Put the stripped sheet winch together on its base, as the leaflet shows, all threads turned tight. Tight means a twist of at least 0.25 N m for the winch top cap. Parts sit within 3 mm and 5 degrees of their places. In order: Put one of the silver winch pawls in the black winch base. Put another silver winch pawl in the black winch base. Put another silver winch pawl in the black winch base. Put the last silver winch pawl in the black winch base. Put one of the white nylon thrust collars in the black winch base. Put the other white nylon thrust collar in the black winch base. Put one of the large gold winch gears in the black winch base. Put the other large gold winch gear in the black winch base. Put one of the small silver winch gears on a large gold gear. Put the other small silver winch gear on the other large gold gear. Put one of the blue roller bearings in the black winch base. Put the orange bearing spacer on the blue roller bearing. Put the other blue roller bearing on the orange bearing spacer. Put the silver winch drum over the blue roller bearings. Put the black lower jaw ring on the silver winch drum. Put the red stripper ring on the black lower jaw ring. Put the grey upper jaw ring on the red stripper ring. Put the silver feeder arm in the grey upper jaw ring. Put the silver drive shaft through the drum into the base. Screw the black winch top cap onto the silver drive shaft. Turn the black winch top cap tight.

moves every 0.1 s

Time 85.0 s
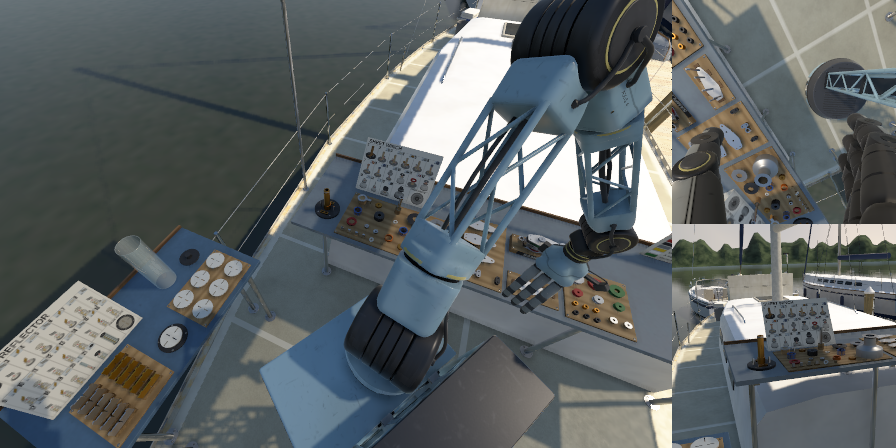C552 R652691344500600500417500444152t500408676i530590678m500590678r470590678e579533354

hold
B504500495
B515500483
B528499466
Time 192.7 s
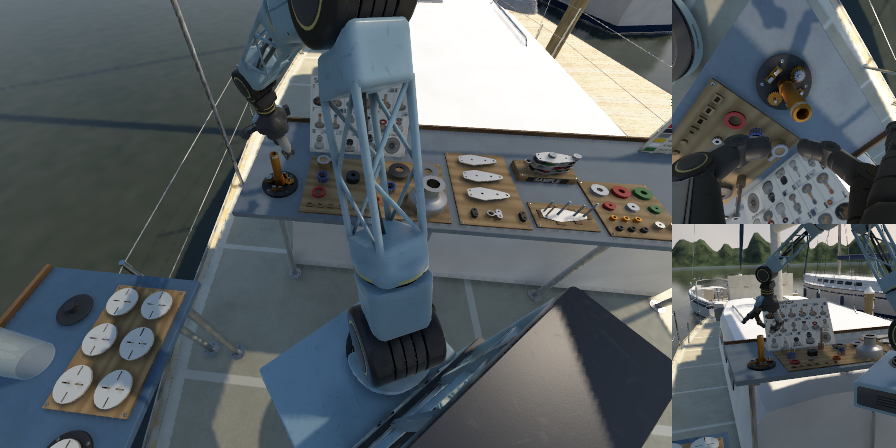C552 R454646448506596526443482580030t500472657i530624657m500526660r470624657e506517348

R533506492499476500500
R531508493499477500500
R531508493499477500500
R529509493499478500500
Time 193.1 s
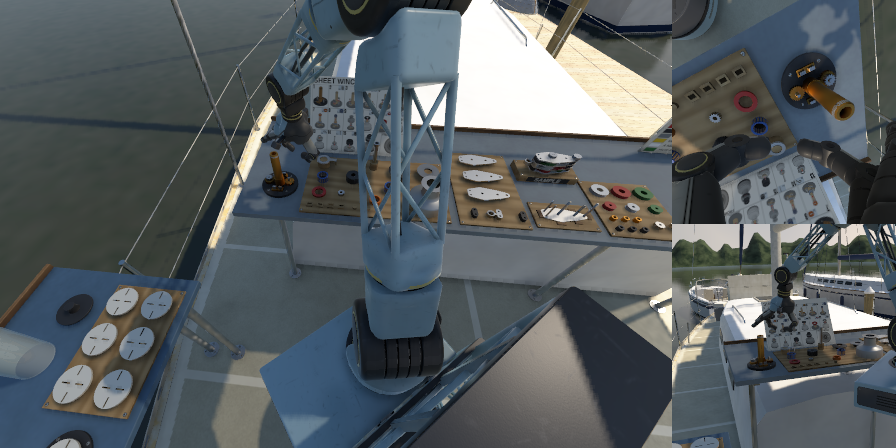C552 R468648445497596526418482554030t500472657i530624657m500526660r470624657e519514345

R528511494499478500500
R528512494499478500500
R528513494499478500500e527502503
R529515494499478500500
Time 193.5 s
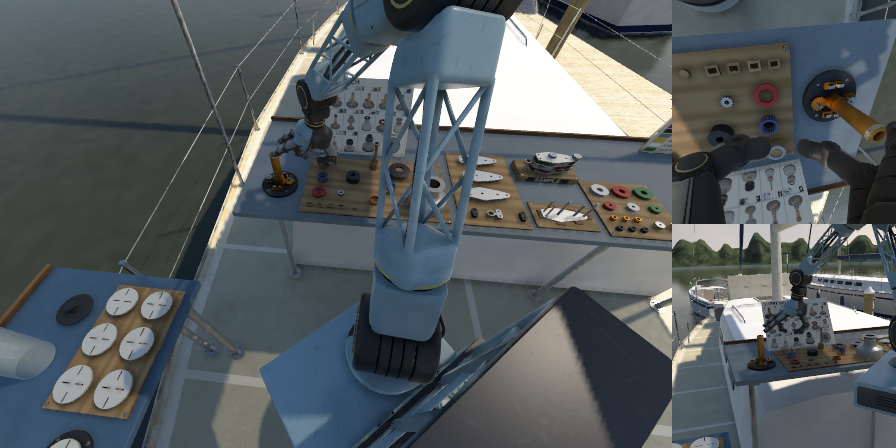C552 R481654442488597522403483520030t500472657i530624657m500526660r470625657e531514346

R528517494499477500500
R529519494499477500500
R531525494500475500500
R533532493500472499500
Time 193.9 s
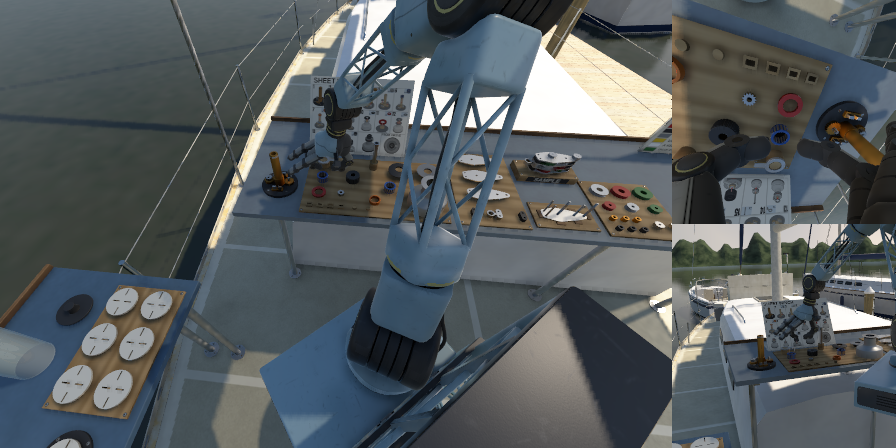C552 R494663439481597516403483484030t500472657i530624657m500526660r470625657e547519351

R531536494499473499500
R523536495499478500500
R513532497500484500500
R507527498500491500500
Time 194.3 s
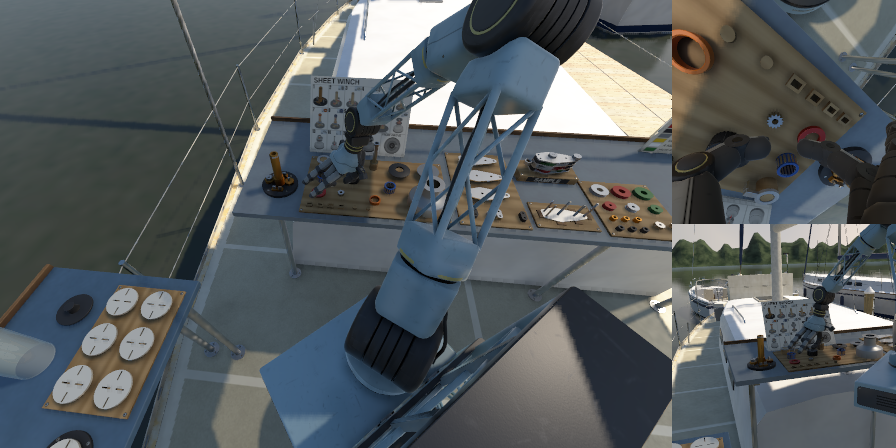C552 R504678437477597508413484453030t500472657i530624657m500526660r470625657e562529360

R503518499500496499500
hold
R499500500500500500500
hold
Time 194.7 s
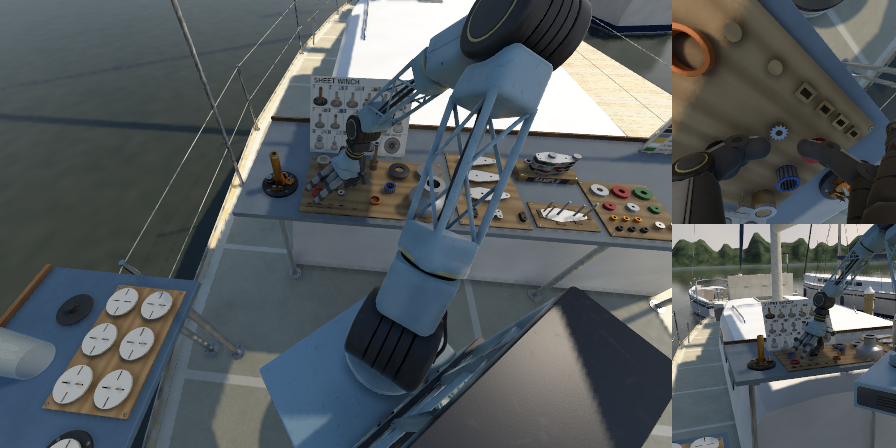C552 R505682436477597507415484450030t500472657i530624657m500526660r470625657e563532363

hold
R500504501
R501510501
R502514501
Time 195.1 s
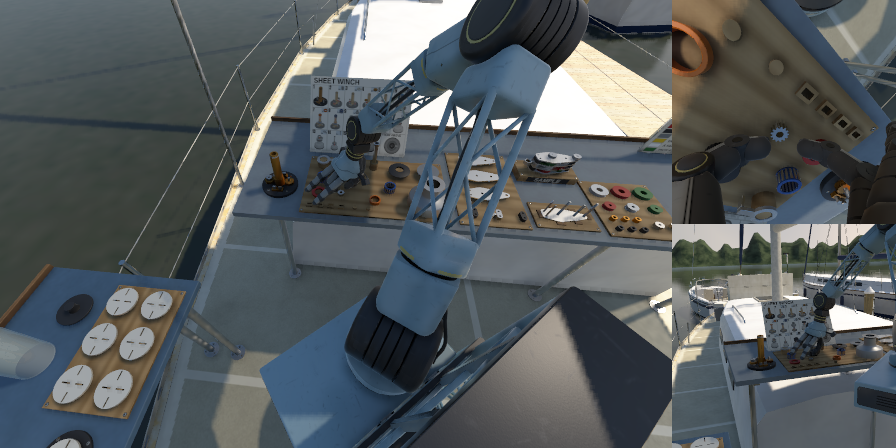C552 R505684437477597507415484450030t500472657i530624657m500526660r470625657e563533364

R501514501
R500511500
R500507500
R500504500
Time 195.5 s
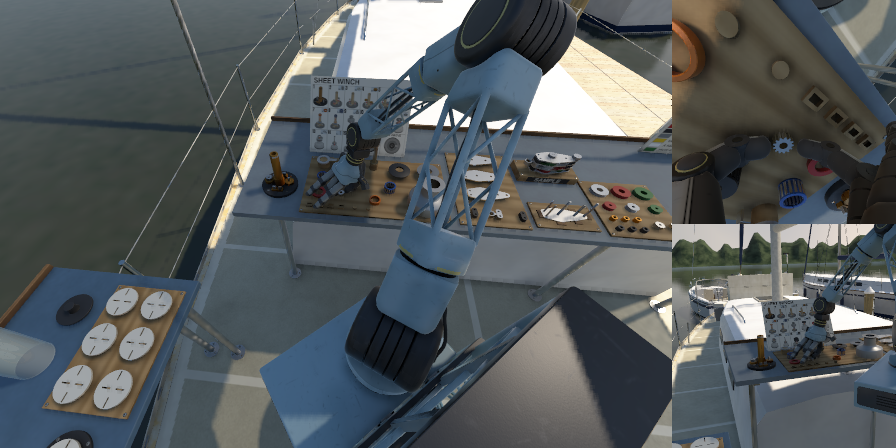C552 R506689437477597507415484450030t500472657i530624657m500526660r470625657e563536367

hold
hold
Rt500501501m500498500
Rt500504501m500495500
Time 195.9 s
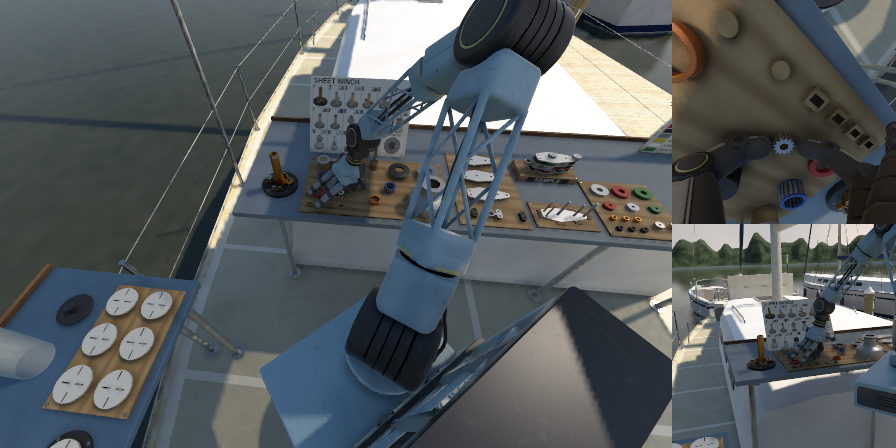C552 R506690437477597507415484450028t500473657i530624657m500525660r470625657e563536367

Rt500504501m500495500
Rt500504501m500495500
Rt500503500m500495500
Rt500499500m500498499
Rt500501498i500496504m500494496r500496504
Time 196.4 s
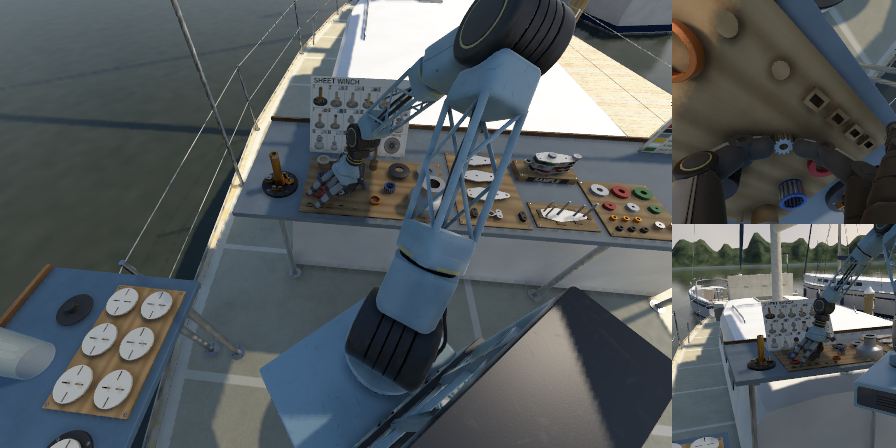C552 R506690437477597507415484450021t500476658i530624657m500520660r470624657e563536367

Rt500504497i500493506m500491494r500493506
R500500500i500493506m500491495r500493506
R500499500t500504499i500492506m500494499r500492506
R500498500t500505498i500492506r500492506
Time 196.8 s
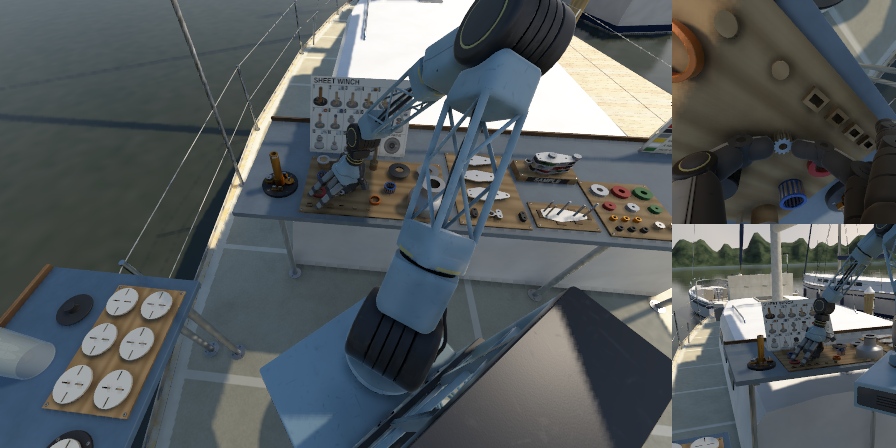C552 R505689437477597507415484450019t500476657i530615665m500518659r470616664e563536367

R500496500t500506498i500492506m500493498r500492506
R500494500i500492505m500491497r500492505
R498490500t500507497i500494504m500490495r500492505
R494487502500498500500i500495503m500489495r500492505
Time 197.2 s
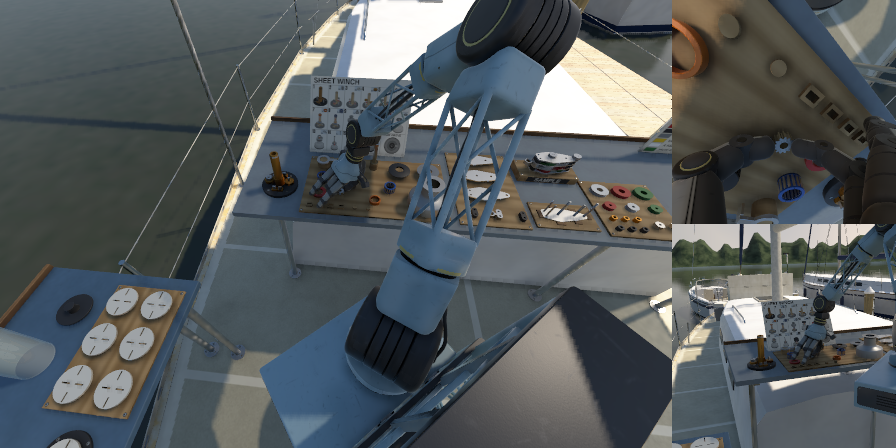C552 R505687437477597507415484450018t500477658i530607671m500519660r470607670e563535366

R485486505500494500500i500494503r500492504
R475485508500489500500i500496502
R462485511500482500500i500496502r500496502
R454486513500476500500i500495502r500495502
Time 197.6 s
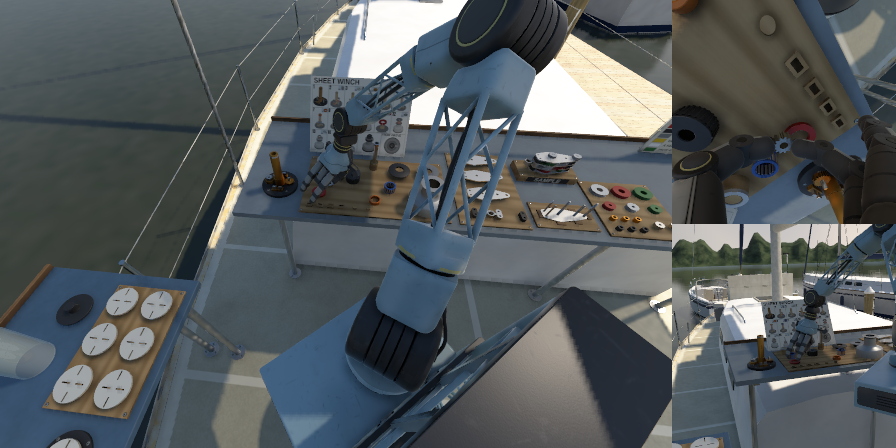C552 R492680441476597502428484433018t500477658i530601674m500519660r470598675e561536368

R449488515499472501500
R448489516499470501500i500496502
R449492515499471501500
R453495514500475500500i500498501
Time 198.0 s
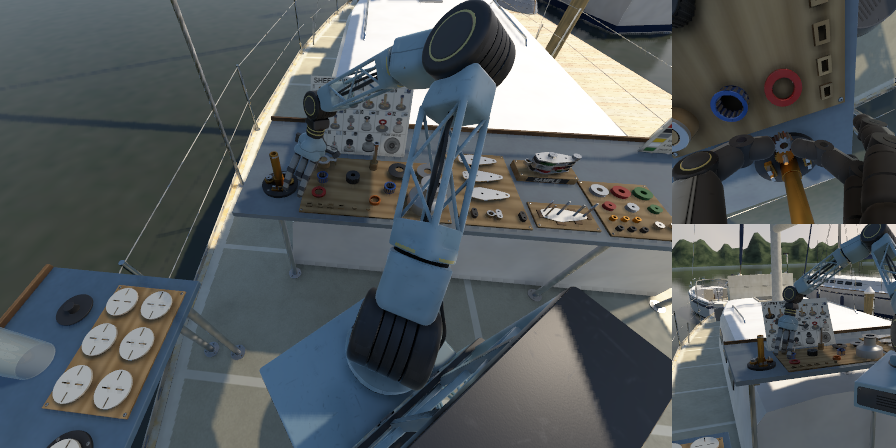C552 R473676446477597491459482411018t500477658i530596676m500519660r470595676e556547381

R459498512500480500500
R465501509500485501500
R473505506500491501500
R481506504500495500500
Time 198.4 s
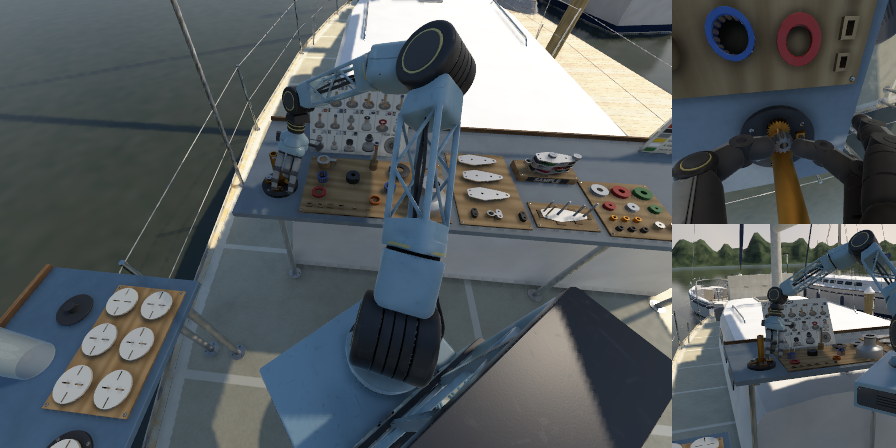C552 R457677450479597485482481403018t500477658i530595676m500519660r470595676e547557390

R491504502
hold
R501500500501501501500
hold
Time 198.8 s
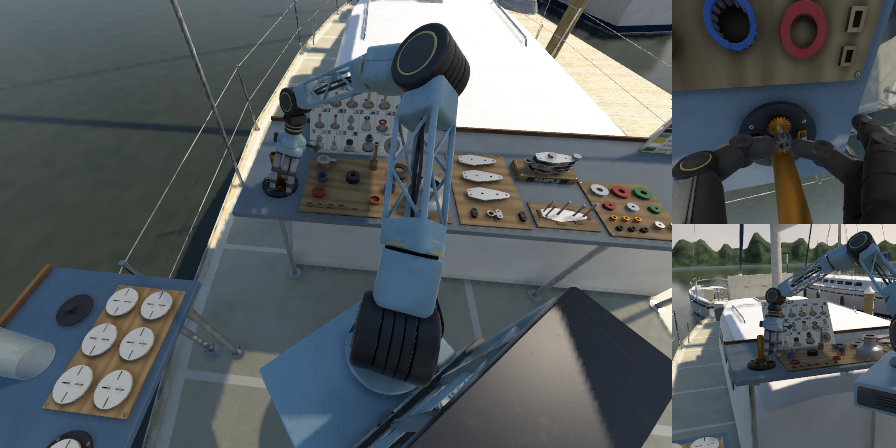C552 R455677451479597485483482403018t500477658i530595676m500519660r470595676e546558392

hold
R499502499
R498504499
R499505499
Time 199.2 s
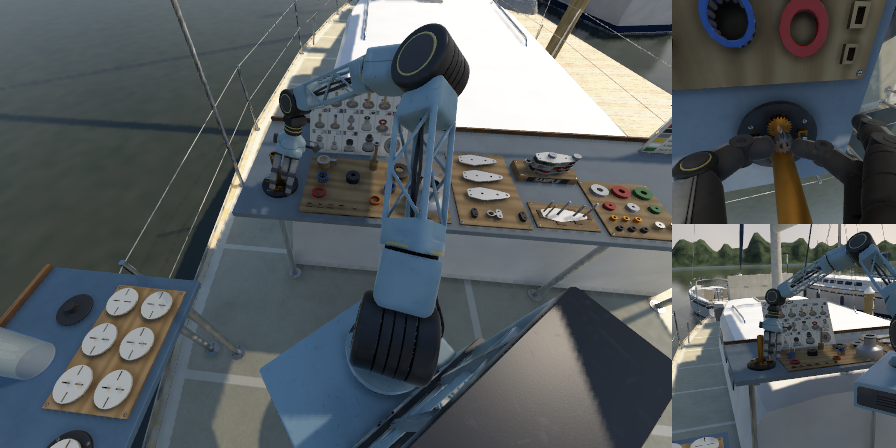C552 R454679451479597485483482403018t500477658i530595676m500519660r470595676e545558392

R500505500
R500506500
R500507500
R500509500500500501500
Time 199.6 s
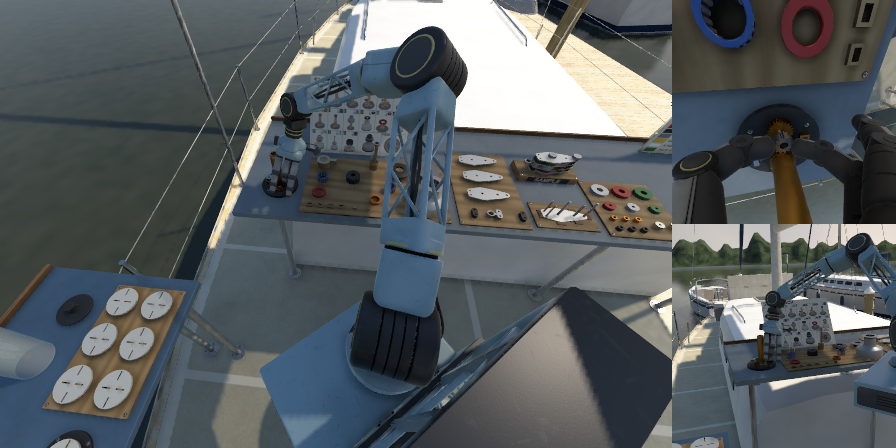C552 R455681451479597485483481403018t500477658i530595676m500519660r470595676e545560393

R500510500501500503500
R500507500
hold
hold
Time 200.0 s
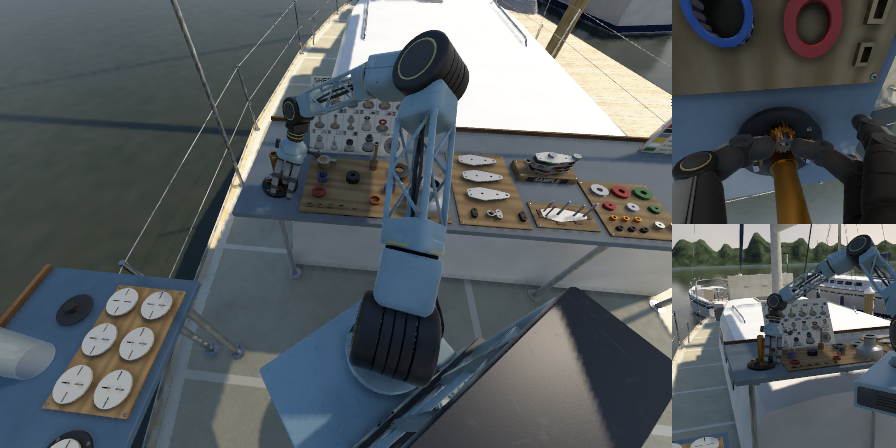C552 R455684451476596486484482403018t500477658i530595676m500518660r470595676e547561393

hold
Rt500504499m500494498
R500499500t500499500m500499500
R500498500m500501500
R500497500
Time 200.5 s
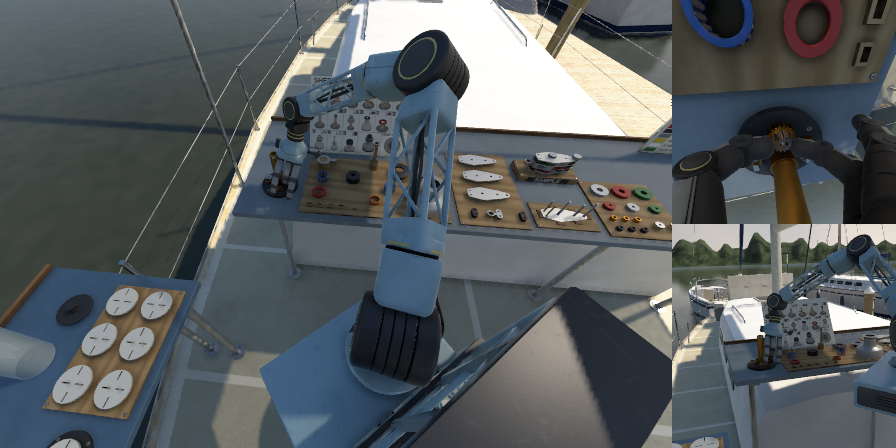C552 R455684451476596486484482403019t500476658i530595676m500518661r470595676e547561393

R500491500t500499500m500502500
R501484500t500497500i500511494m500505500r500511494
R506482501500502500500t500493500i500519490m500508500r500520489
R513484502500505498500t500490501i500520488m500510500r500520488
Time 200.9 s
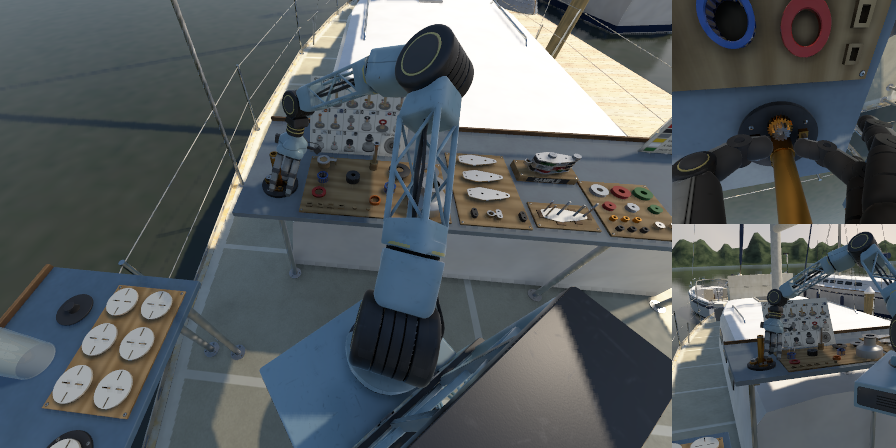C552 R456678451476596486482482403026t500474658i530606671m500523661r470605671e548558391

R525488505501511495500t500489501i500514490m500511499r500517488
R536490507501519493500t500491503i500506495m500509502r500511491
R544494508501525490500t500494502m500506502r500508494
R547499509500528488500t500497501
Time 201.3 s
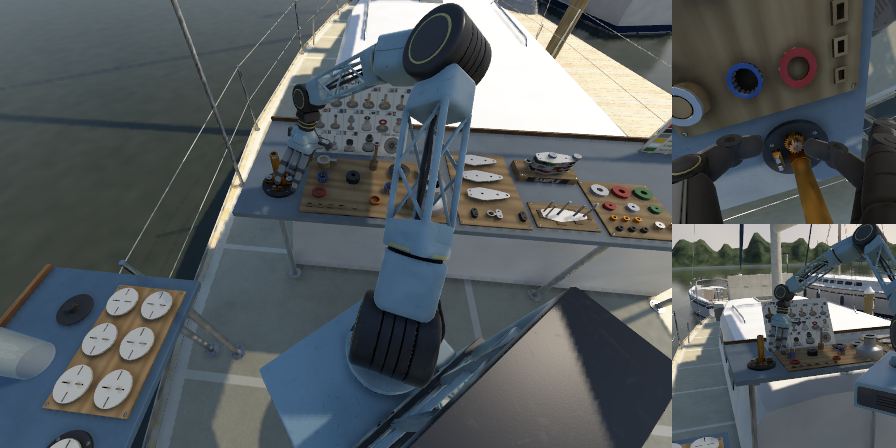C552 R468674453482598492461485409047t500464660i530615665m500534661r470621659e548548384

R541503508499525489500i500506495r500502499e492485490
R535507507499520492500
R526511505499513495500
R516512503499506497500i500505496
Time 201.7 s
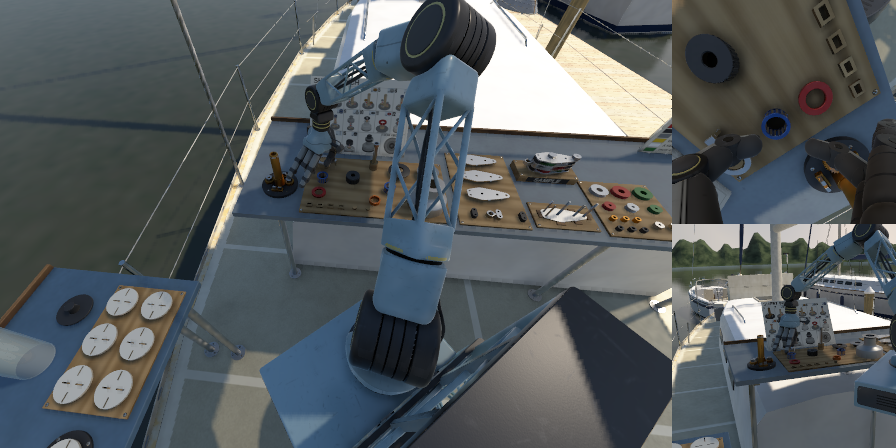C552 R486677457493600495430492429050t500462660i530618663m500536662r470624658e546544381

R507508501500502498500i500505496r500501499
Ri500505496
Ri500503497
R500500500r500502498
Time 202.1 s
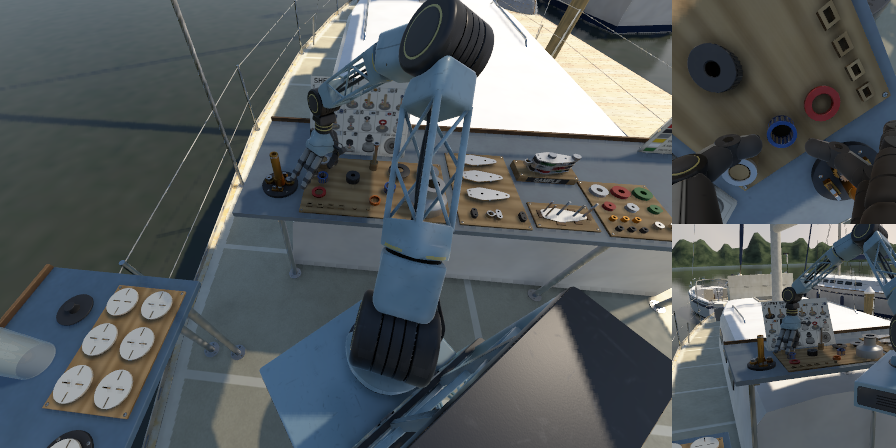C552 R488679457495600495428493431050t500462660i530623658m500536662r470623659e546545382

R500502501
R499507501i500501499
R498514501
R499518501
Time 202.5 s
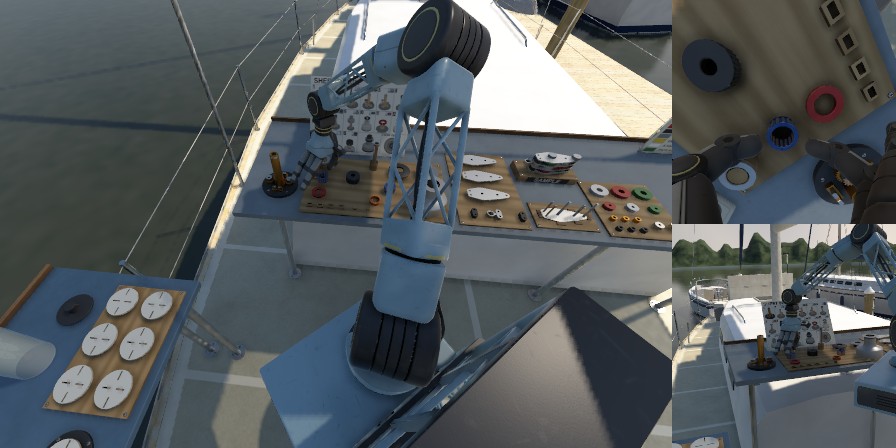C552 R487682458495600495429493430050t500462660i530624657m500536662r470623659e545547383

R500517500
R500513499
R500509500
hold
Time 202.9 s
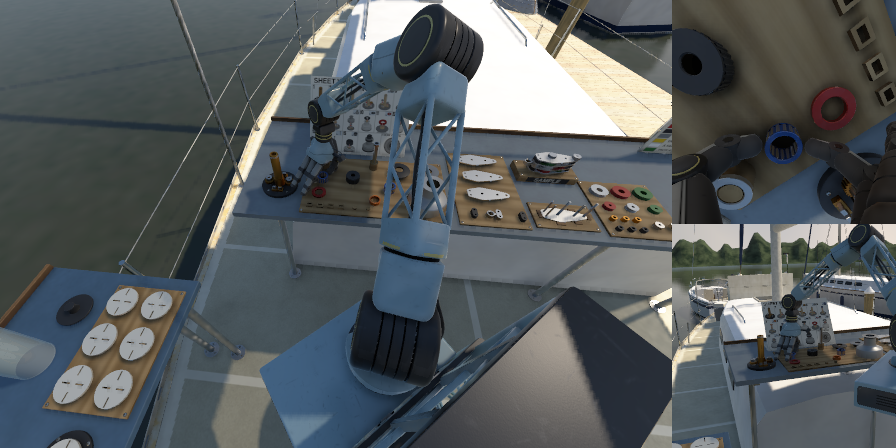C552 R487688458495600495429493430050t500462660i530624657m500536662r470623659e545549386

hold
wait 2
Rt500502498m500499498r500502498
Rt500505498m500495498
hold
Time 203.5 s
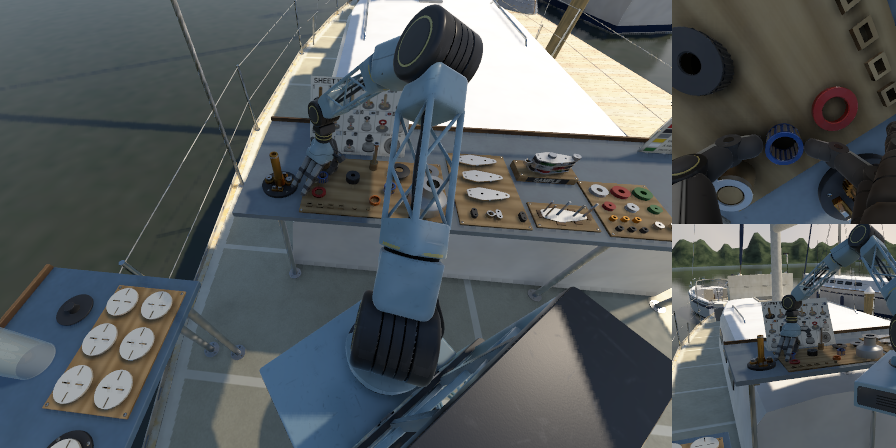C552 R487688458495600495429493430049t500463659i530624657m500535661r470622659e545550386

Rm500496499
Rm500499499
Rt500498501i500499501m500497499
Rt500500501i500495505m500494498r500499500
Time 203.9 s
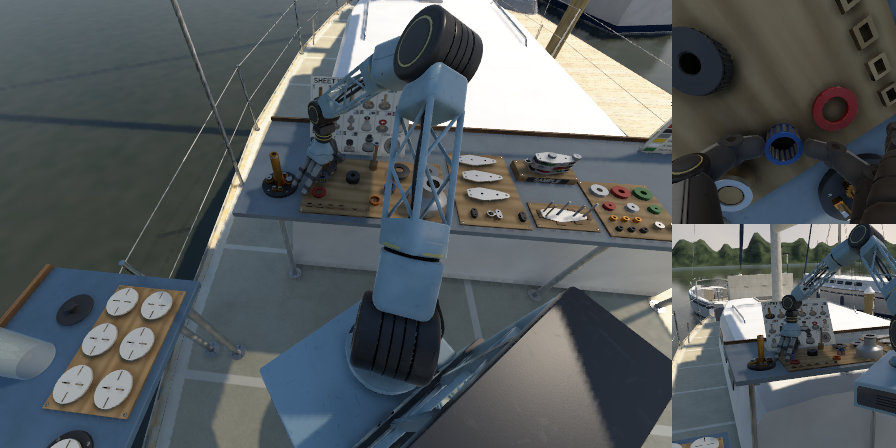C552 R487688458495600495429493430043t500465659i530624657m500532660r470622660e545550386

Rt500503499i500493506m500492497r500495504
Ri500493506r500493506
R500498500t500505497i500492506m500494498r500494504
R500494500i500492506r500495503
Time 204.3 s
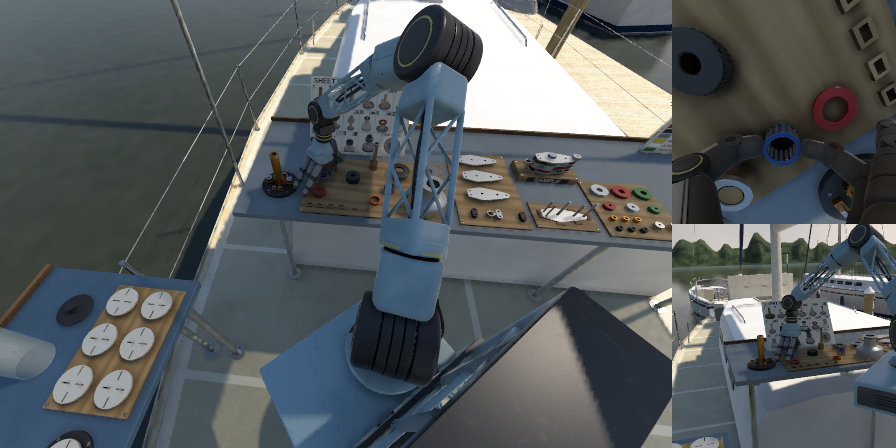C552 R487688458495600495429493430041t500465658i530616664m500529659r470613667e545549386

R500487500t500506497i500492506m500492498r500495503
R499479500i500492505r500492505
R498468499i500494504r500492505
R496459499
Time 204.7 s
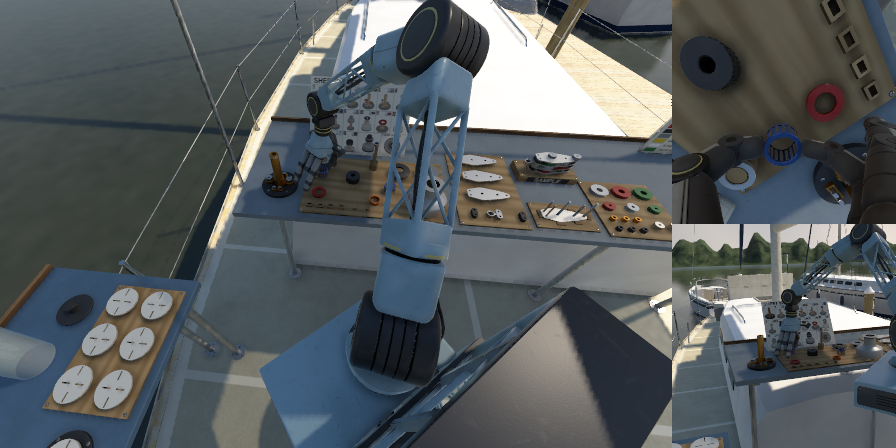C552 R487679458495600496429493430040t500466658i530606671m500529660r470604672e545545382

R492451499i500496502r500496502
R485447498
R477448497e491484485
R470452496i500496502r500497501
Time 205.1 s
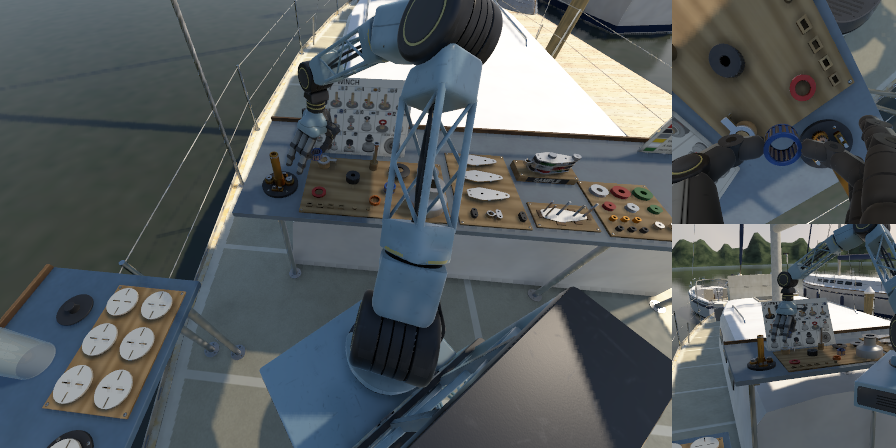C552 R480657457495600496429493430040t500466657i530602673m500529660r470600674e542536374

R463462495
R457471494
R453483494i500497501r500497501
R452492494
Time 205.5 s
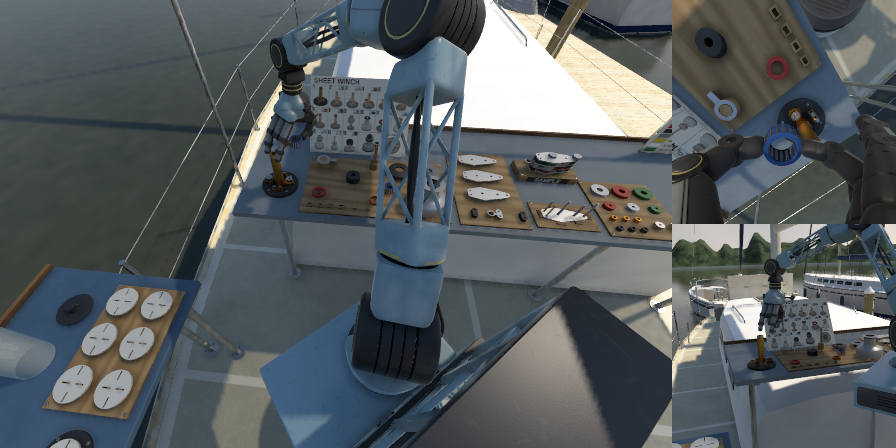C552 R466644455495600496429493430040t500466657i530599675m500529660r470597675e533533373

R456501495
R463507495i500497501
R475512496
R484514498
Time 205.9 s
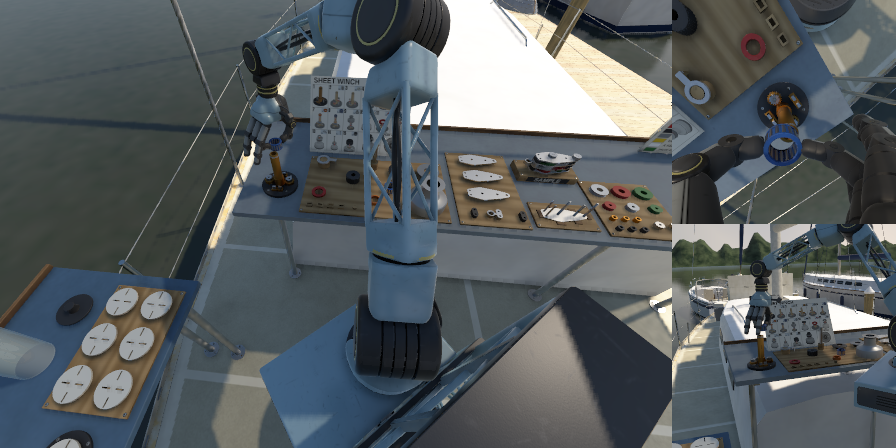C552 R447646452495600495429493430040t500466657i530595676m500529660r470595676e524536376

R492509499
hold
hold
hold
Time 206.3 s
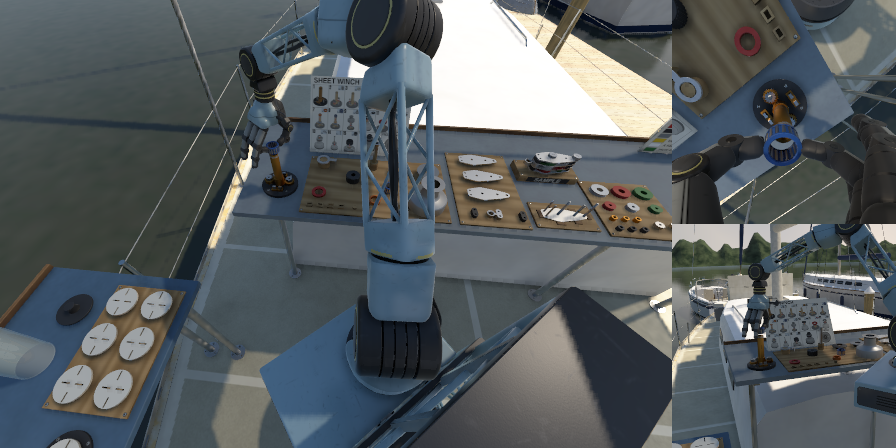C552 R445648452495600495429493430040t500466657i530595676m500529660r470595676e523538377

R499504499
R499508497
R499509497
R500508499
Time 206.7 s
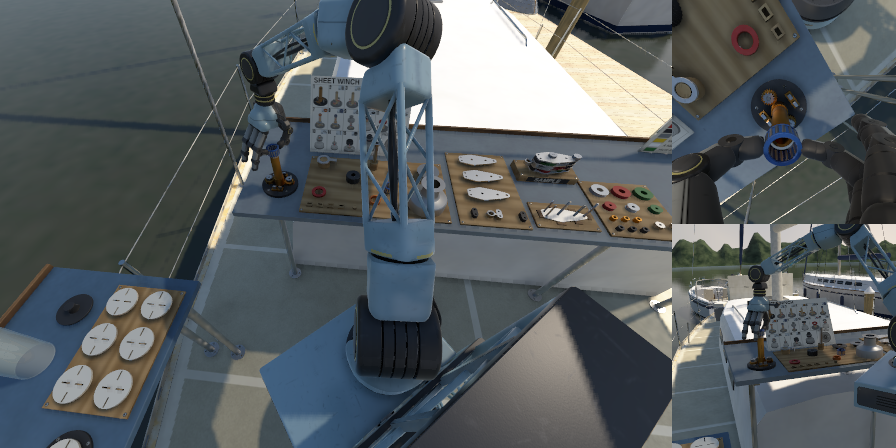C552 R444651451495600495429493430040t500466657i530595676m500529660r470595676e522538378

R500508500
R500511500
R500520500e502508508
R500529500
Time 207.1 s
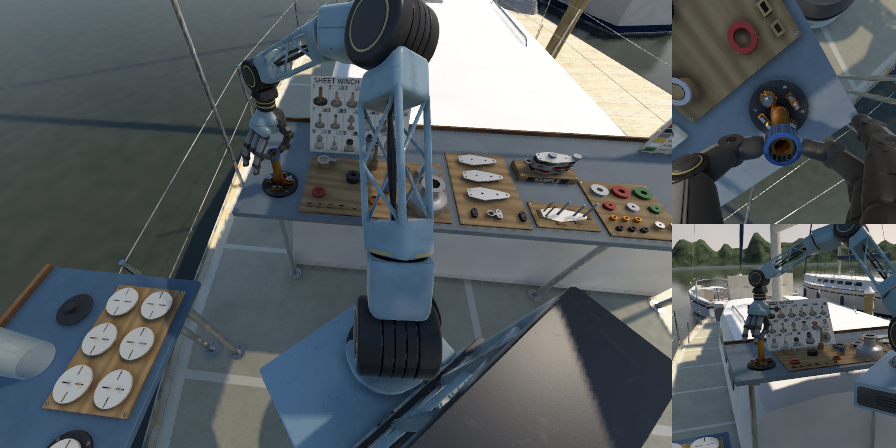C552 R444657452495600495429493430040t500466657i530595676m500529660r470595676e522540380

R500534500
R500534499
R500534499
R500532500
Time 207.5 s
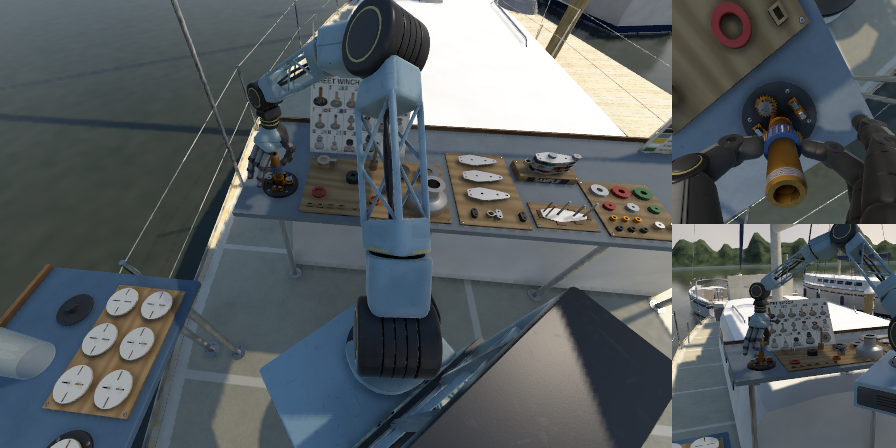C552 R444672451495600495429493430040t500466657i530595676m500529660r470595676e521547385

R500523500
R500511499
hold
R500500500
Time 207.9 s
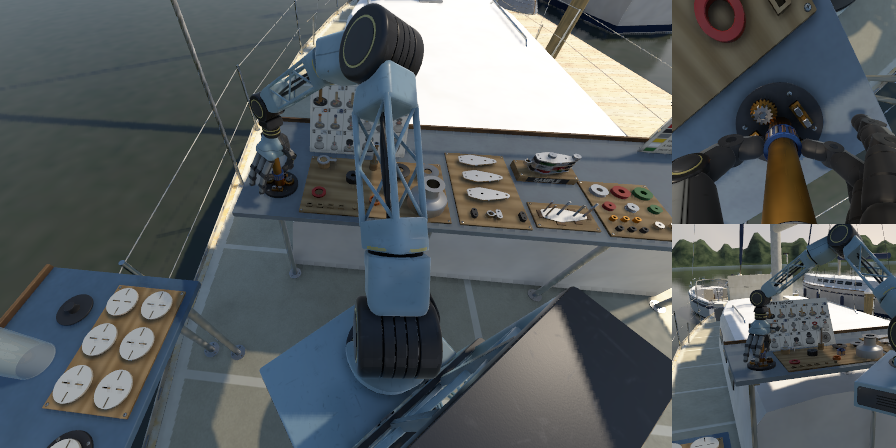C552 R444679451495600495429493430040t500466657i530595676m500529660r470595676e520549387

R500500500
hold
Rt500504499m500493498
Rt500501500m500498500
R500499500t500499500m500501500
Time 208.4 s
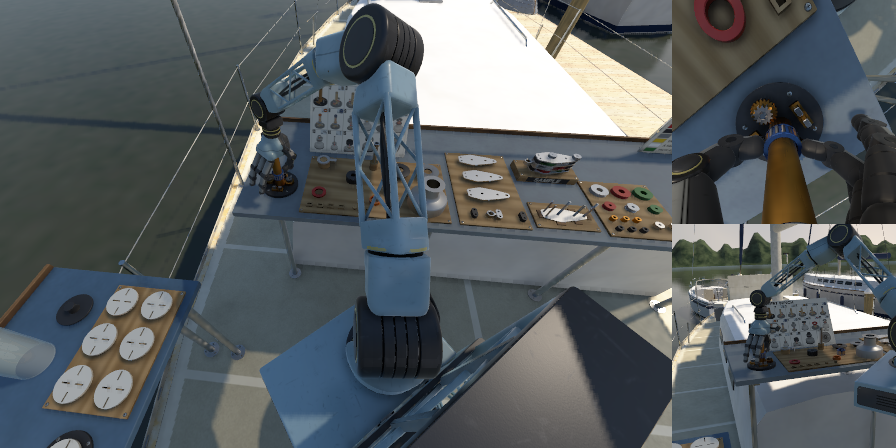C552 R444679451495600495429493430040t500466658i530595676m500530660r470595676e520549387

R500498500
R500497500t500499500
R500489500m500501500
R500479500t500497501m500503500
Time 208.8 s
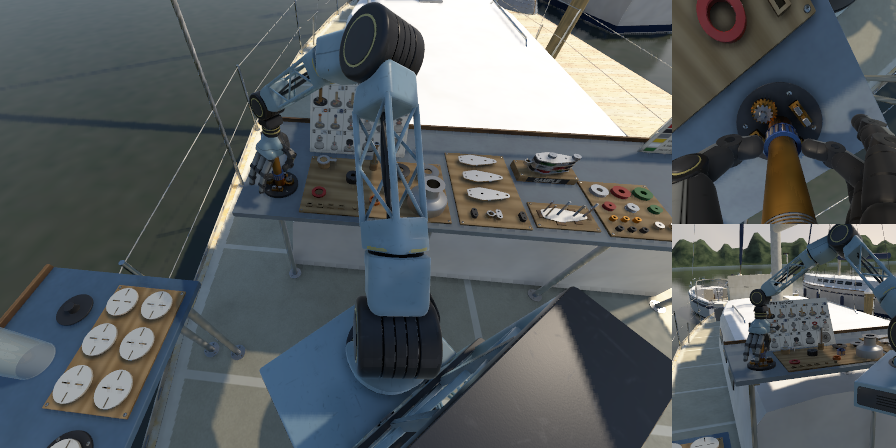C552 R444677451495600495429493430043t500464658i530595676m500531660r470595676e520548386

R500466499t500496503i500510495m500505502r500510495
R500458499t500497502i500519489r500519489
R500456500t500499501i500520488r500520488
R501460500i500518488r500518488e506487488
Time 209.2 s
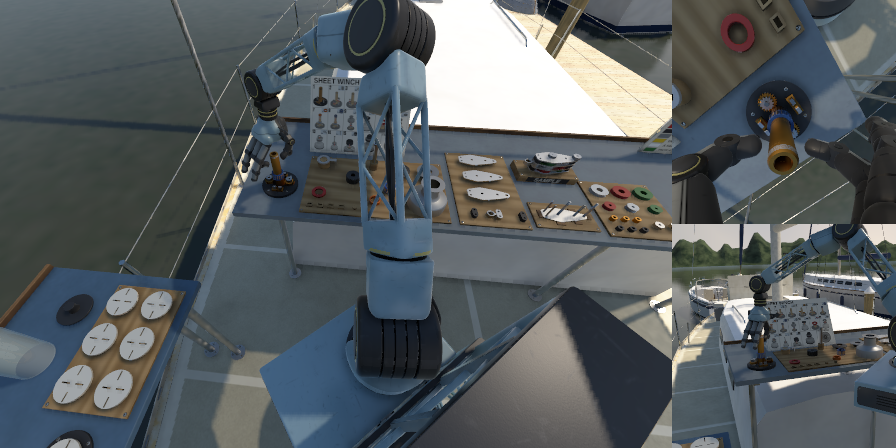C552 R445660451495600496429493430051t500461660i530611667m500535662r470611667e522541381

R503470499i500512491r500511492
R509481498500501500500i500508494r500507494
R520493495500504500500
R532502492499508500500i500502498r500504496
